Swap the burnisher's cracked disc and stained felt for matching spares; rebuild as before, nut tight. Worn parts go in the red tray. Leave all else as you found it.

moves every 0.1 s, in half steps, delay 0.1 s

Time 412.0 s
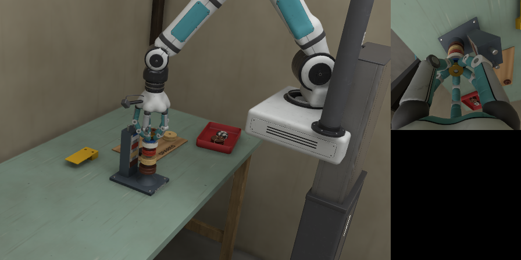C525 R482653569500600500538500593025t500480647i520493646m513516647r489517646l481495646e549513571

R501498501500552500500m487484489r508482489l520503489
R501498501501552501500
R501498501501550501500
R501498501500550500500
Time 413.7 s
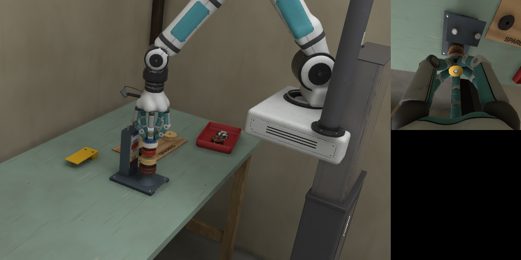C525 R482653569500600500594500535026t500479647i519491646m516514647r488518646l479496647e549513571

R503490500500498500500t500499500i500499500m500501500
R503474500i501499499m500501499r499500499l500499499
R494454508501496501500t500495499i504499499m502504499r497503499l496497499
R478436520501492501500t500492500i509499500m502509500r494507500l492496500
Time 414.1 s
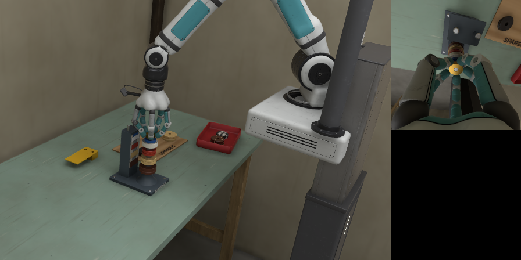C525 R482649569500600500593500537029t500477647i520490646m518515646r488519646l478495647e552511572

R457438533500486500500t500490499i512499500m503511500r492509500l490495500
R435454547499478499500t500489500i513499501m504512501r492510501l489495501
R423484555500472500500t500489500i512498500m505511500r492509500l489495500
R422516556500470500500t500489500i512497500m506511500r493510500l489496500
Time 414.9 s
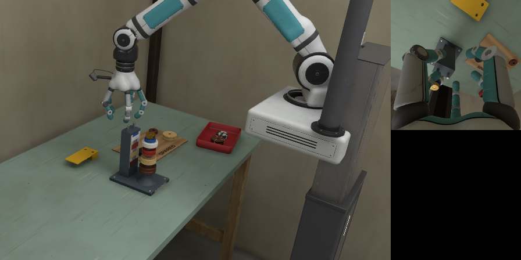C525 R455647587501600500576500565076t500454647i544486646m527537647r473538646l457486647e537524579

R436566546501472501500r499501500
R435566547500472503500
R436568546500474503500
R438570545500474503500
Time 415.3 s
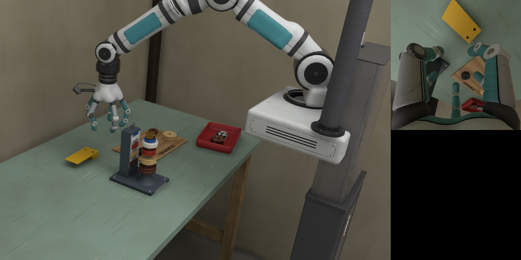C525 R440662597501600500561500579084t500450647i548485646m529540647r470541646l452484647e524542585

R448572538501476501500
R463576528501484501500
R479566516500492503500
R493544507500496503500
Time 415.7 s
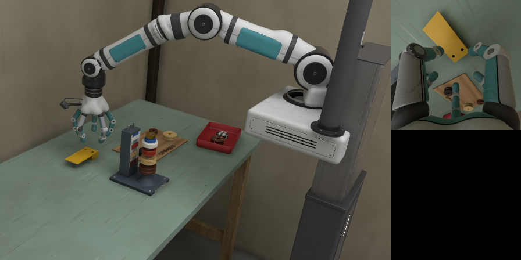C525 R428678605501600500547500588084t500450647i548485646m530540647r470541646l452484647e516566589

R500522503
hold
hold
hold
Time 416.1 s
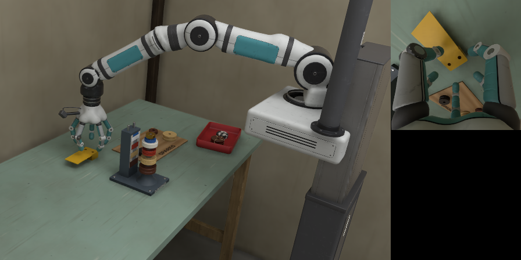C525 R427685606500600500545500589084t500450647i548485646m530540647r470541646l452484647e515572590

hold
Rt500485500i495502500m493491500r507491500l505502500
Rt500484501m492489500r508489500
Rt500473498
Rt500466492
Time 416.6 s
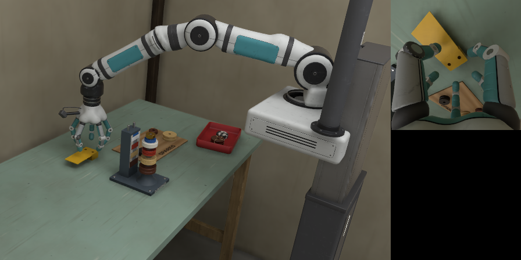C525 R427685606500600500545500589082t500439647i545486646m525535647r475535646l455485647e515572590

R503498500t500469491i499500500
Rt500477492
Rt500486495
Rt500489496
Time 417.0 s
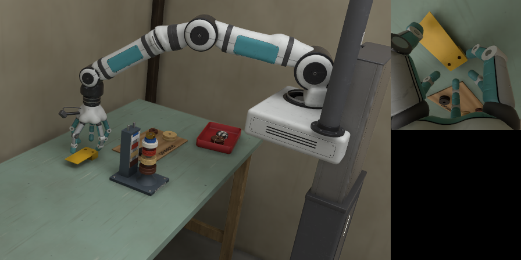C525 R427685606500600500545500589097t500404639i543486646m522530647r478530646l457486647e515572590

Rt500490496
Rt500491495
Rt500491495
Rt500491495
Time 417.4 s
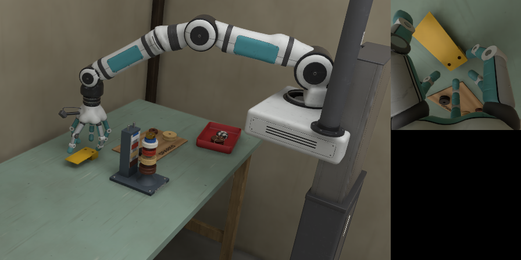C525 R427685606500600500545500589106t500390634i543486646m522530647r478530646l457486647e515572590

R503498500t500492494
R501506499500498500500t500492493
R500516497500496500500
R502528496500496500500
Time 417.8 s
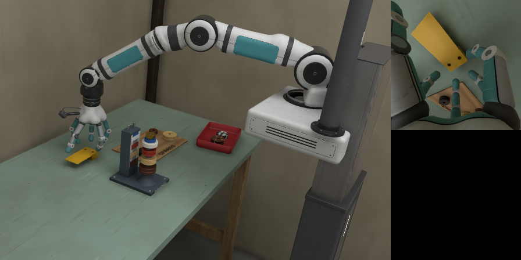C525 R427686606500600500545500590112t500381628i543486646m522530647r478530646l457486647e514573590

R503536497500496500500t500497497
R503530500
R503518500
R503506500
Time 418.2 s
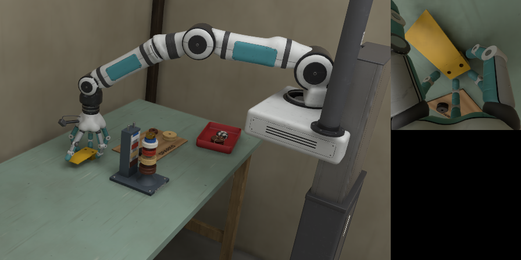C525 R426693605500600500542500591114t500378626i543486646m522530647r478530646l457486647e514579589

hold
hold
Rt500513511i490503500m494492500r506492500l510503500
Rt500499499i488504500l512504500
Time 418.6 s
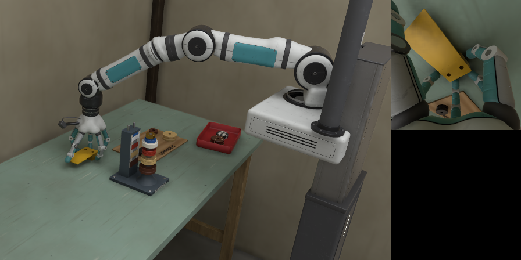C525 R426694605500600500542500591114t500378626i543486646m521530647r478530646l457486647e514580589

Rt500497497
Rr503496500
Rt500496496i494502499l506501499
Ri491502498m498497499r501498500l509502498
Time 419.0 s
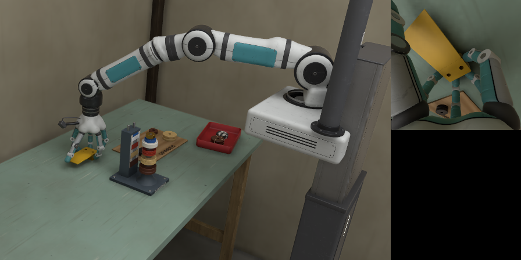C525 R426694605500600500542500591102t500378625i534489647m516523647r484522647l466489647e514580589

Ri488503498m498496499r502497500l512503497
Ri486503497m497495499r502496500l514503496
Ri484504496m497495499r503495499l516504495
Ri483504494m497494499l518504493
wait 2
R503474500
R503448500
R501420501
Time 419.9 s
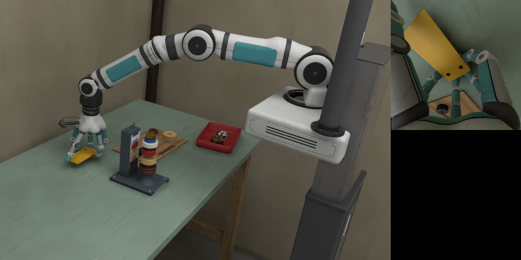C525 R427692605500600500542500591100t500377625i533489648m515521648r485521647l466489648e514578589

R503404500
R503392500
R503392500
R504392499500498500500
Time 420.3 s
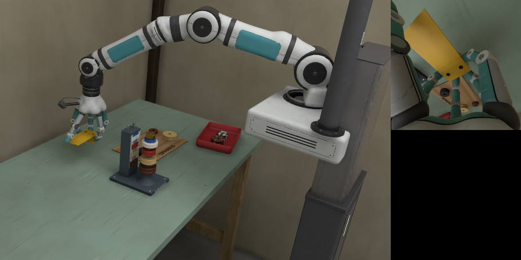C525 R426673605500600500542500591100t500377625i533489648m515521648r485521647l466489648e516563589

R510394496500492500500
R523398487500478500500
R537408475499460499500
R556430461499438499500
